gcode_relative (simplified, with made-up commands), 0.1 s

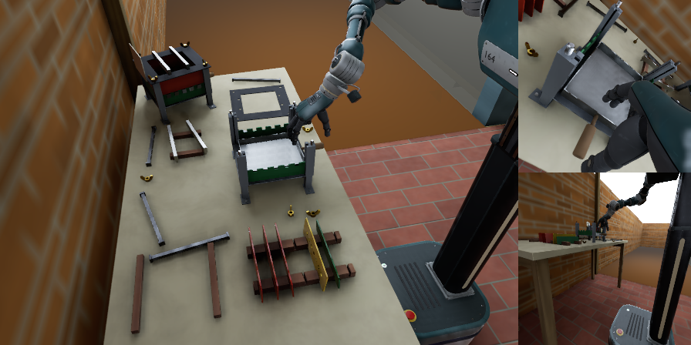R 453 -198 916, -3 1 -100, 100 3 -3, 90, tips 15 -6 124, 23 100 125, 6 99 125, -10 40 66, -22 39 60. Base. Camera 738 644 1594, -10 -72 -68, -98 18 -4

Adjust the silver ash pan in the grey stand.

G91 G1 X0.1 Y-0.9 Z0.2 A0.1 B-0.3 C-0.3 S89.9
